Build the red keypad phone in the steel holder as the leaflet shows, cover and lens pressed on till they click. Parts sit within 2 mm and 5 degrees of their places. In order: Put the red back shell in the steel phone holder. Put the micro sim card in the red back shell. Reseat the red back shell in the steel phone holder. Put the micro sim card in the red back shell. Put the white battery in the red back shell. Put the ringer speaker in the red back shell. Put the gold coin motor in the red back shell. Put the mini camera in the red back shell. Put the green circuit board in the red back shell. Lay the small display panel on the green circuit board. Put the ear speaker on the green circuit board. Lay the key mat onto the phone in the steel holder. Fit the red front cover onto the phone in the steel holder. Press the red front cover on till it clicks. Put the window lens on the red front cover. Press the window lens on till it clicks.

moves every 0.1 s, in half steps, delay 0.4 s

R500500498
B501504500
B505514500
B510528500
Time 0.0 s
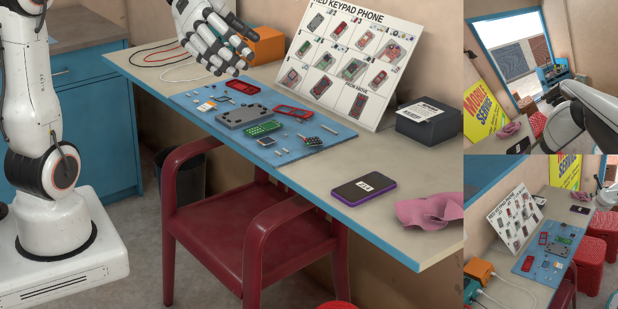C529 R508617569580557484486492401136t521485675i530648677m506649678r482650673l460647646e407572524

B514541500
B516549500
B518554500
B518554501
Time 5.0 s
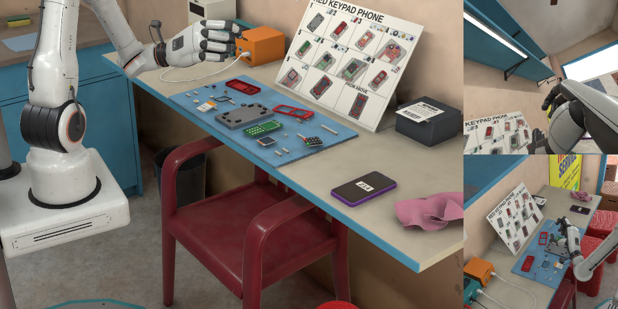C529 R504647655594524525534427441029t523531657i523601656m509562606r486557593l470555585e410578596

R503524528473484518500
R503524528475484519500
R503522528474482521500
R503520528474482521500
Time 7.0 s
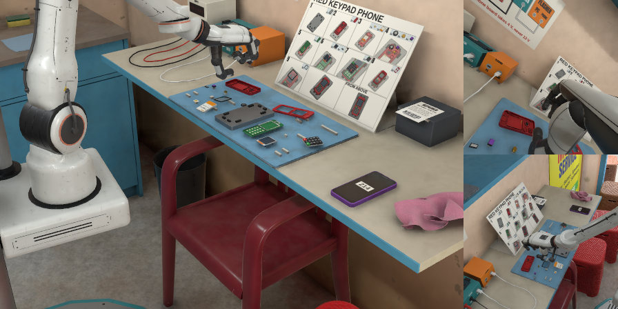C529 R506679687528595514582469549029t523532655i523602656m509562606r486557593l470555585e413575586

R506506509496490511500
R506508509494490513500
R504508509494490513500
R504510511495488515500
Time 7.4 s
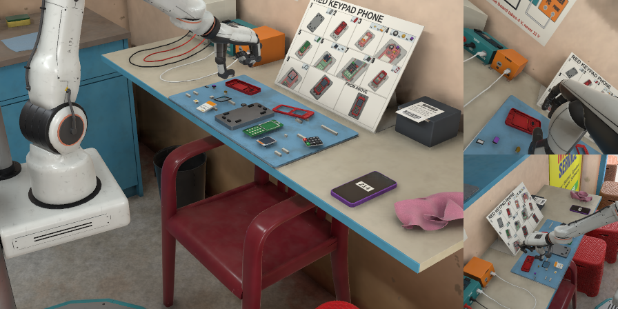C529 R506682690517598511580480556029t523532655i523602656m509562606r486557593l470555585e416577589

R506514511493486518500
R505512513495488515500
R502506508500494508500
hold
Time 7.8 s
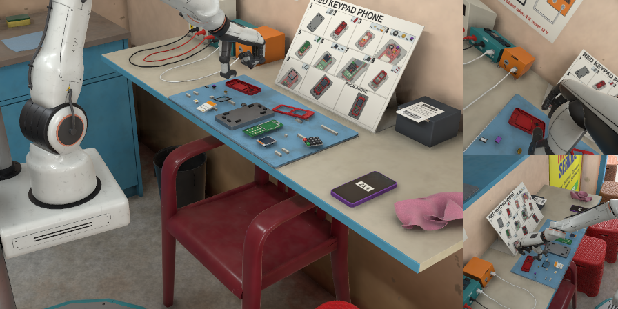C529 R506684693506600507577491563029t523532655i523602656m509562606r486557593l470555585e421579593

hold
R497496496500500500500
hold
hold
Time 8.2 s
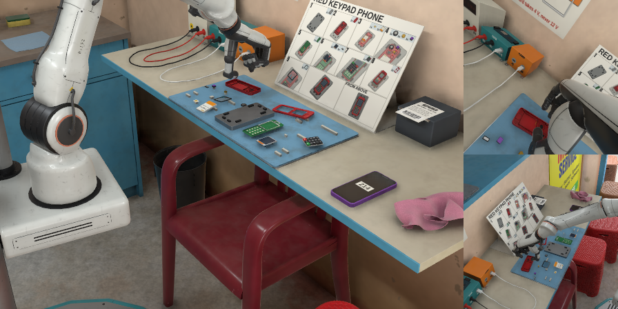C529 R507687695496600503573500569029t523532655i523602656m509562606r486557593l470555585e425581596

hold
hold
R499496494
hold
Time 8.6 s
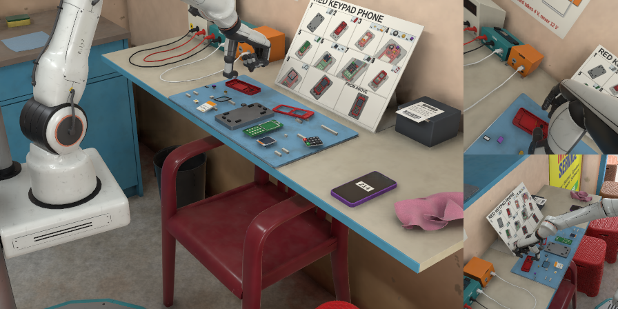C529 R507687695496600503573500569029t523532655i523602656m509562606r486557593l470555585e425581596

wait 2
R499516496500498500500
R499534496498498500500
R497542496
R498536498
R498524498
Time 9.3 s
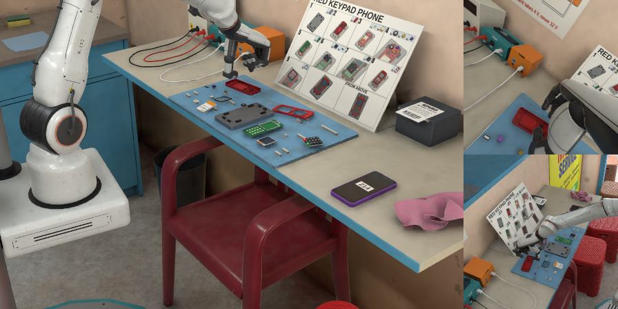C529 R507687695497600504573500569029t523532655i523602656m509562606r486557593l470555585e425581596

R498512498
hold
hold
hold
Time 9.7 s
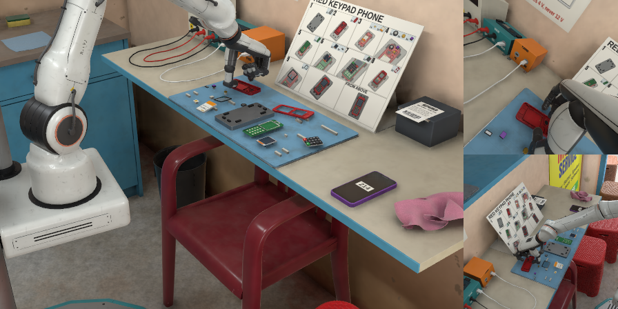C529 R506696695496600502572501569029t523532655i523602656m509562606r486557593l470555585e428583598

Rt501504499i501495500
hold
Ri501495500
Ri500499500l500500499
Rt500505499i500497499m500500497r500501498l500500498
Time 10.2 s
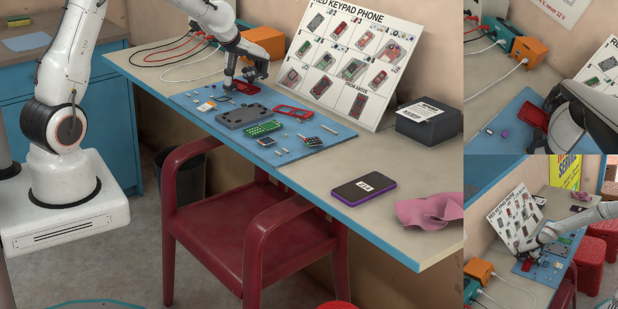C529 R506697695496600502572501569028t523532655i523601656m509562606r486557593l470555585e428583598

Rt500507498i500495498m500499495r500500496l501501496
Rr500500496
Rm500500495r500500496l501501496
Rm500500495r500500496l501501496
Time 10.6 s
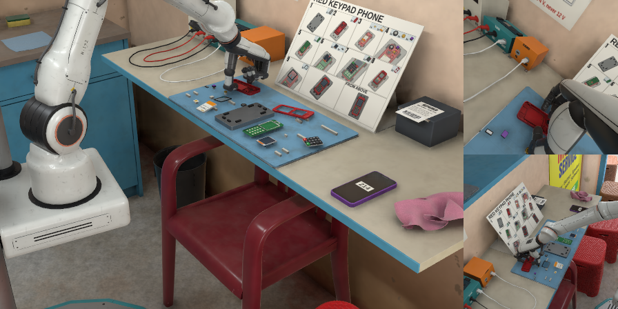C529 R506697695496600502572501569025t524534655i524598657m509562606r486557593l470555585e428583598

Rm500500496r500501496
Rm500500496r500501496l500501497
R500494498m500500496r500501496l500501497
R500490498m500500496r499501496l500501497
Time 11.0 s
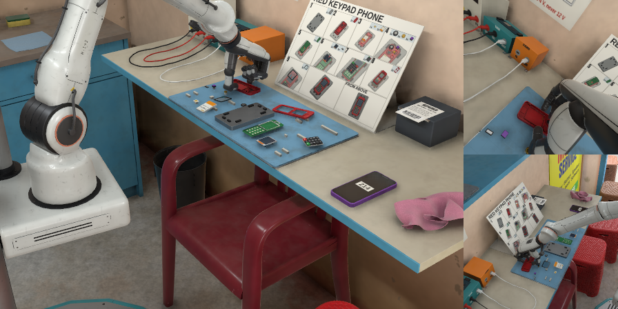C529 R506696695496600503572501569024t523534655i524598657m509561599r486557588l470557580e428583598

R500476498m500501496r499501497l500501497
R499462496
R499456486500492498500m500502498r500502498l500501498
R501464471500480498500
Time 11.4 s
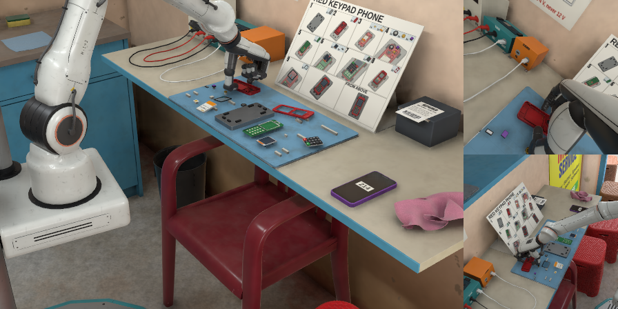C529 R506696695496600502572501569024t523534655i524598657m509561593r486558583l470558575e428583598

R500476459500470500500
R501488455500466500500
R501494453500466500500
R501498453500466502500
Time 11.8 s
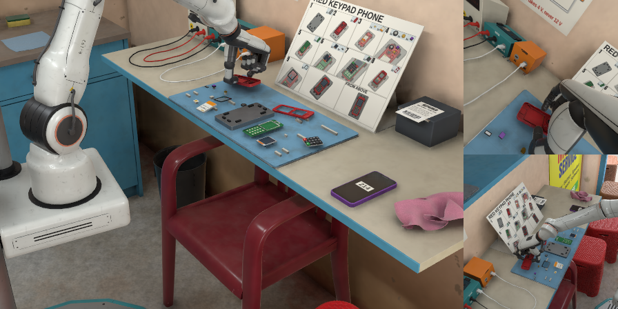C529 R506689693497600502569500572025t523534655i524598657m509563590r486560580l469559573e425581594

R501498451500466502500
R501500451500464502500
R499500451500464502500
R499500451500464502500
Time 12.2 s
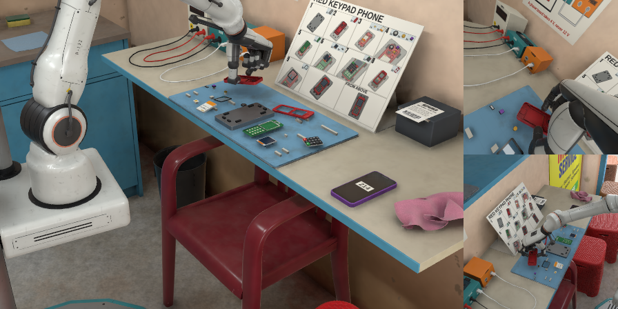C529 R507686684498600501548500587025t523534655i524598657m509564589r486560580l469560572e426579589

R499498451498464502500
R501498451498464502500
R501500451500464502500
R499502451498464502500
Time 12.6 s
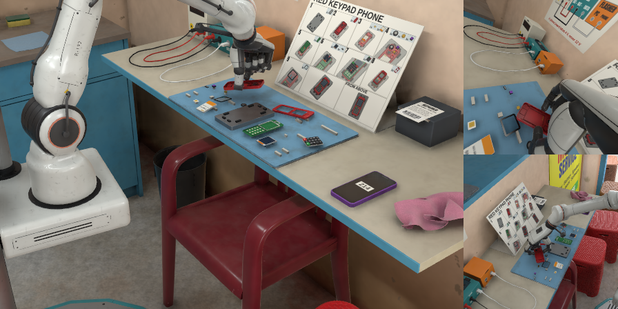C529 R507686674498600501523500597025t523534655i524598657m509564589r486560580l469560572e429579586

R499500453498464502500
R501500453498464502500
R501502451498464502500
R499502451496464503500
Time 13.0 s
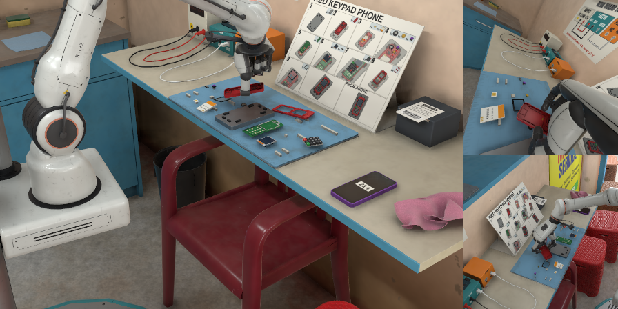C529 R507686663498600501495499600025t523534655i524598657m509564589r486560580l469560572e433581584

R499500451496464503500
R499504453497464505500
R500508457496468503500
R500520469498478502500
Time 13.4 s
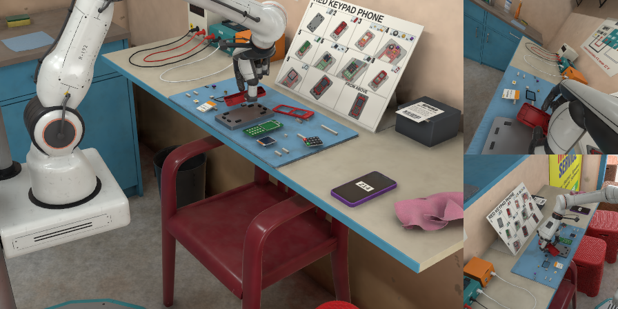C529 R507686653498600500468499595025t523534655i524598657m509564589r486560580l469560572e438583584

R497522482498488502500
R498516492496494503500
hold
hold
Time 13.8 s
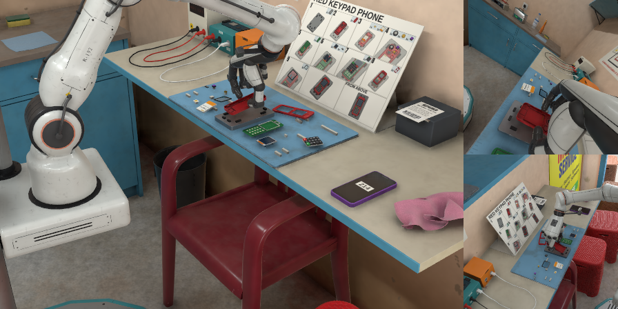C529 R507688644498600499446500584025t523534655i524598657m509564589r486560580l469560572e443586584

hold
hold
hold
hold
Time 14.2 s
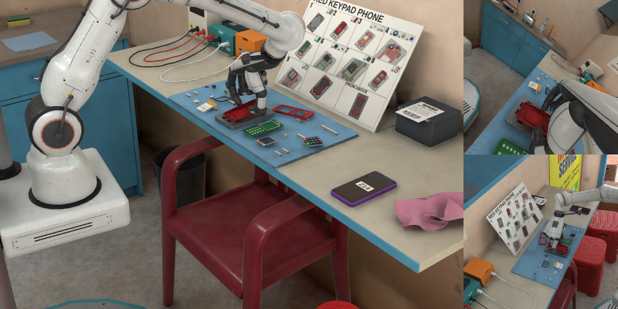C529 R507690643497600498442500582025t523534655i524598657m509564589r486560580l469560572e444587584

R498500498
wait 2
R498500502497500507500
R499504506492500512500
R499510506494500509500
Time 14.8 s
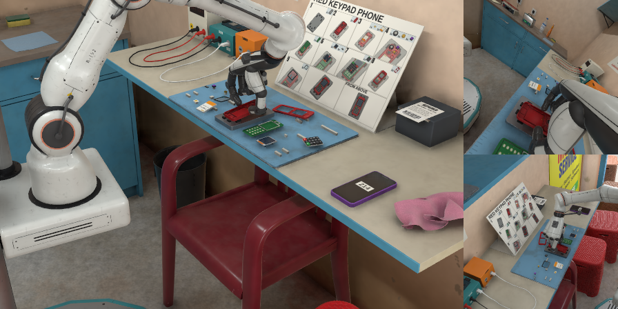C529 R507691643497600498442500582025t523534655i524598657m509564589r486560580l469560572e445587584

R498510502
R498504498
hold
R498500498
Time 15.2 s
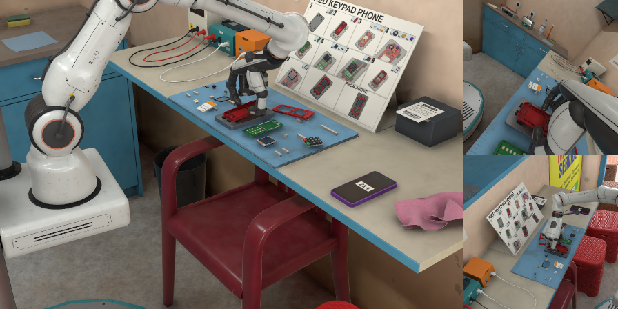C529 R507692644491599494442500582025t523534655i524598657m509564589r486560580l469560572e448590587

hold
Rt500505499i501496498
Rt500502500i500499500
Rt500499500i500501500
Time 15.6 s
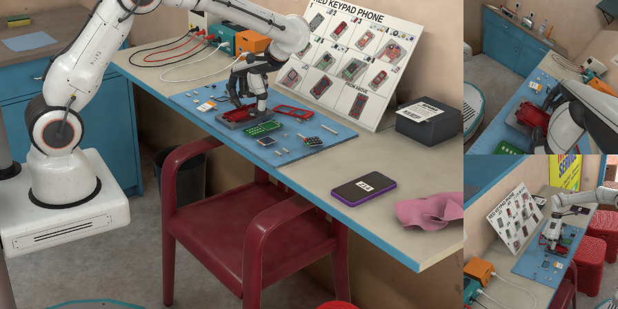C529 R507693644491599494442500582025t523534655i524598657m509564589r486560580l469560572e448590587

Rt500498500
Rt500497500i500503500
R500498498m500499505r500498503l500499502
Rm500499508r500497509l501497507
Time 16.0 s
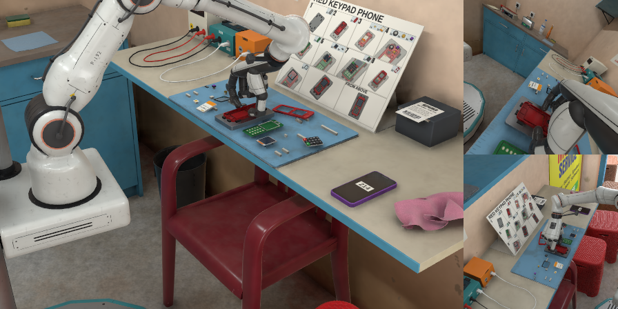C529 R507693644491599494442500582025t523534655i524599657m509564589r486560580l469560572e448590587

Rm500500508r500498508l500498505
Rm500500509l501497505
R498490498m500499507r500500503l501498504
R498480498m500499505r500500503l501498504
